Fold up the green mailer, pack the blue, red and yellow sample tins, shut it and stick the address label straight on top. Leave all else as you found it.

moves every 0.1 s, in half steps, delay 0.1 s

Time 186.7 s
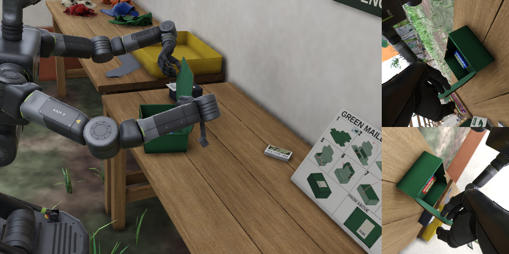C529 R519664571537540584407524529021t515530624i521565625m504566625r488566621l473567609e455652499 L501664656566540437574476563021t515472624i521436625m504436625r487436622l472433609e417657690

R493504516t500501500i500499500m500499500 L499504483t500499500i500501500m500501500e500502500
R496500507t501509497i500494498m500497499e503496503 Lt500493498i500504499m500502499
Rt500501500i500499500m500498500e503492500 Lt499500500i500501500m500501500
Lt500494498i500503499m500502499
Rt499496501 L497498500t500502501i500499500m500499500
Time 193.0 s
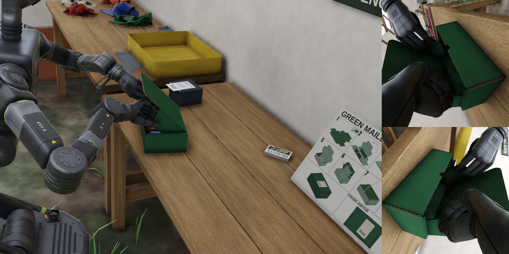C529 R486682582587547514485498599000t515540623i520553625m504553625r487552621l472551609e436663475 L476683633585548521475502597009t514466624i520442625m504442624r487443622l472442609e382678704

Lt501506500m500495501l500494500
Lt500502501r500497500l500495500
Ll500497500
hold
Lt500499500
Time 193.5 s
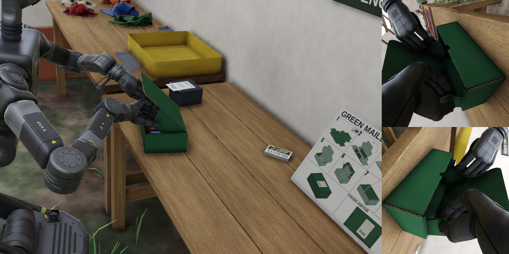C529 R486682582587547514485498599000t515540623i520553625m504553625r487552621l472551609e436663475 L476683633585548521475502597018t515470624i520437625m504437625r487436622l473434610e382678704

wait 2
L489492498497504503500t500501500i501498500m500498500r500498500l500498500
L476486497493506507500
L469478498489508514500
L468476505488508524500t500497500i500501500m500502500r500503500l500504500
L470478524487508534500t500495500i500503500m500504500r500505500l500505500
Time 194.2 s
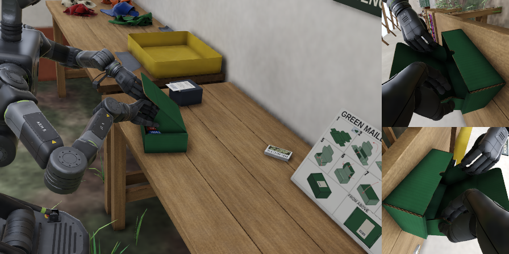C529 R486682582587547514485498599000t515540623i520553625m504553625r487552621l472551609e436663475 L470680633581557513480506598020t515471624i521436625m504435625r487435622l473433610e380672708

L475480548486506541500t500495500r500505500l500506500
L484476576484504540500t500495500i500503500m500504500r500505500l500506500
L500470591483502536500t500496500i500503500m500504500r500505500l500506500
L537458581480500539500t500496500i500503500m500504500r500505500l500506500
L574446556477500542500t500496500i500503500m500504500r500505500l500506500
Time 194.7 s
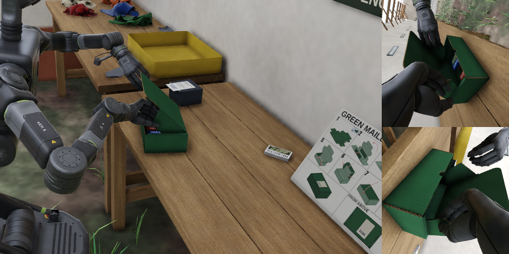C529 R486682582587547514485498599000t515540623i520553625m504553625r487552621l472551609e436663475 L470673651555584500479514597006t515463624i521441625m504442625r487444622l473444610e377658714

L593442527477502545500t500495500i500504500m500504500r500505500
L592448507479502543500t500495500m500504500r500505500
L576462475483500536500t500496500i500504500m500505500r500503500
L559476446487498529500i500504500m500504500
L541490415491500522500i500504500
